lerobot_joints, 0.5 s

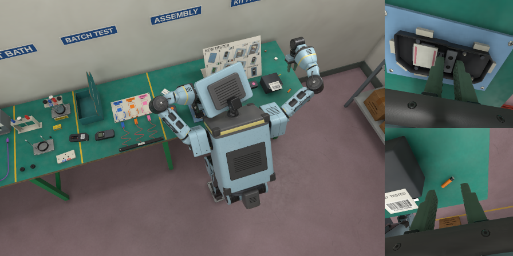R joints 22 122 19 79 121 -109 1, 438 -551 144, -25 1 -97, -1 -100 0, 35. L joints -11 146 68 129 -64 80 -6, 390 152 29, 1 14 -99, -100 1 -1, 15. Torso joints 202. Base. Camera -574 471 1733, 44 -13 -89, -30 -95 -1
{"right_j1.pos": 21.7, "right_j2.pos": 122.4, "right_j3.pos": 18.9, "right_j4.pos": 78.6, "right_j5.pos": 120.9, "right_j6.pos": -109.1, "right_j7.pos": 0.8, "right_grip.pos": 32, "left_j1.pos": -11.0, "left_j2.pos": 146.0, "left_j3.pos": 67.8, "left_j4.pos": 129.3, "left_j5.pos": -63.9, "left_j6.pos": 80.5, "left_j7.pos": -5.7, "left_grip.pos": 14, "t1.pos": 201.6, "forward.pos": 0.0, "left.pos": 0.0, "turn_left.pos": 0.0}

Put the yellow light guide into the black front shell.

{"right_j1.pos": 19.5, "right_j2.pos": 124.1, "right_j3.pos": 18.8, "right_j4.pos": 77.5, "right_j5.pos": 122.0, "right_j6.pos": -107.5, "right_j7.pos": -0.9, "right_grip.pos": 32, "left_j1.pos": -10.3, "left_j2.pos": 145.7, "left_j3.pos": 68.3, "left_j4.pos": 128.8, "left_j5.pos": -62.8, "left_j6.pos": 81.3, "left_j7.pos": -6.4, "left_grip.pos": 16, "t1.pos": 202.1, "forward.pos": 0.0, "left.pos": 0.3, "turn_left.pos": 0.0}
